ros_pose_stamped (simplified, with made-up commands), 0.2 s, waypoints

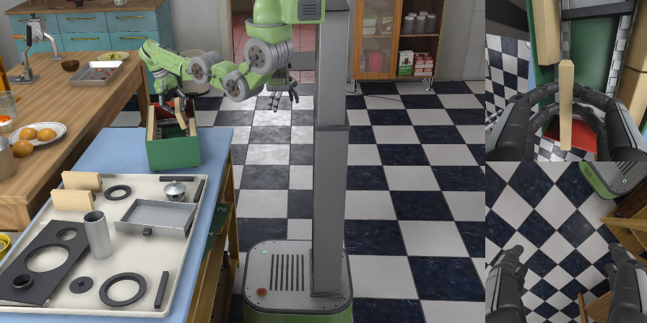R 65 -597 776, 0 0 -100, 69 72 0, 126, tips 18 -74 147, 18 74 147, -18 74 147, -18 -74 147. L 481 -179 940, -28 -6 -96, 94 20 -28, 15, tips 18 15 145, 18 -16 145, -18 -15 145, -18 16 145. Base. Camera -5 1694 1756, 11 -87 -49, -99 -9 -5
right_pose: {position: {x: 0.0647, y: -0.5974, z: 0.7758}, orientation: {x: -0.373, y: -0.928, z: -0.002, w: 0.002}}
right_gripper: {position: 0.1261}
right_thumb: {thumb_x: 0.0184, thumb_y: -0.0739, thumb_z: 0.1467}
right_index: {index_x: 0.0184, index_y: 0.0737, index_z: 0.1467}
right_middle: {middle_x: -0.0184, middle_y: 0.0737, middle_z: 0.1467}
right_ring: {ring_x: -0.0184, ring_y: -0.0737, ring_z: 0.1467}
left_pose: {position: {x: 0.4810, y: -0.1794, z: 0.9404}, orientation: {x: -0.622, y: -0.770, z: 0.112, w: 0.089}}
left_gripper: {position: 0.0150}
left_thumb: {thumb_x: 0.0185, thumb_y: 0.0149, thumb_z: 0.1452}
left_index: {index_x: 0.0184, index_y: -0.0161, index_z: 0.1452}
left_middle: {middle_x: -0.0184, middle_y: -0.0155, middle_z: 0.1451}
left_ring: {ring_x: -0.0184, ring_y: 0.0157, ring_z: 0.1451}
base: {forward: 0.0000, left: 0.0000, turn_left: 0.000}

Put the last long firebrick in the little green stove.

right_pose: {position: {x: 0.0646, y: -0.5973, z: 0.7759}, orientation: {x: -0.373, y: -0.928, z: -0.002, w: 0.002}}
right_index: {index_x: 0.0184, index_y: 0.0736, index_z: 0.1467}
right_middle: {middle_x: -0.0184, middle_y: 0.0736, middle_z: 0.1467}
right_ring: {ring_x: -0.0184, ring_y: -0.0736, ring_z: 0.1467}
left_pose: {position: {x: 0.4780, y: -0.1827, z: 0.9400}, orientation: {x: -0.622, y: -0.768, z: 0.121, w: 0.087}}
left_gripper: {position: 0.0000}
left_thumb: {thumb_x: 0.0184, thumb_y: -0.0071, thumb_z: 0.1341}
left_index: {index_x: 0.0184, index_y: 0.0168, index_z: 0.1263}
left_middle: {middle_x: -0.0184, middle_y: 0.0170, middle_z: 0.1274}
left_ring: {ring_x: -0.0184, ring_y: -0.0173, ring_z: 0.1261}
base: {forward: -0.0001, left: 0.0002, turn_left: 0.000}
